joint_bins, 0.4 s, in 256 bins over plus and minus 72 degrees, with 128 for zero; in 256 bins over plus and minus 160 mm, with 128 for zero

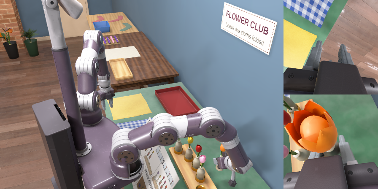R joints 30 63 7 82 -118 -55 33, 527 -270 133, 30 67 -68, 92 -39 1, 37. L joints 50 24 22 119 0 14 -139, 256 423 169, 0 0 -100, -100 -2 0, 40. Torso joints 795. Base. Camera -241 -807 1074, 44 72 -53, 84 -54 -3

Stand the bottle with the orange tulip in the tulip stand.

148 110 139 153 133 133 107 65 128 128 128 128 128 128 128 108 128 128 128 128
